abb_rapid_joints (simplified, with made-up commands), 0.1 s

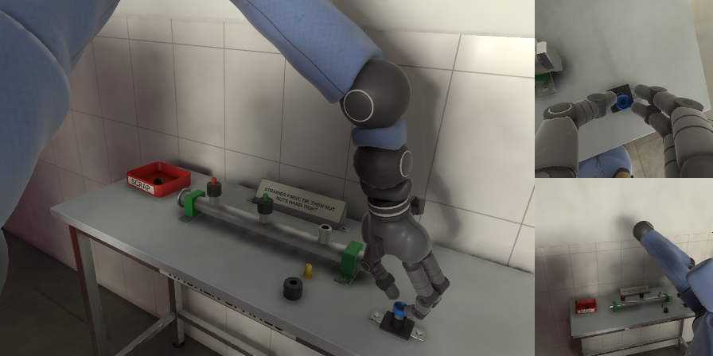R joints 125 18 102 131 40 -4 -80, 259 -799 861, -3 -31 -95, -93 -34 14, 23, tips 0 -23 174, 15 24 177, -15 22 176. Torso joints 561. Base. Camera -159 -408 1293, 87 -29 -40, -30 -95 4
MoveAbsJ [125.4,17.7,102.2,130.8,40.0,-4.2,-80.3], v10, fine, tool0;
g_MoveTo 23.3;
Set_thumb [0.0,-22.6,174.0];
Set_index [15.2,24.0,176.5];
Set_middle [-15.2,22.4,176.4];
Set_torso [560.6];
Set_base [0.0,0.0,0.0];

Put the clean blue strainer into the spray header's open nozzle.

MoveAbsJ [124.6,18.3,103.1,130.7,39.9,-5.4,-80.1], v80, fine, tool0;
g_MoveTo 34.3;
Set_thumb [0.0,-29.1,176.8];
Set_index [15.2,27.6,177.8];
Set_middle [-15.2,27.8,177.7];
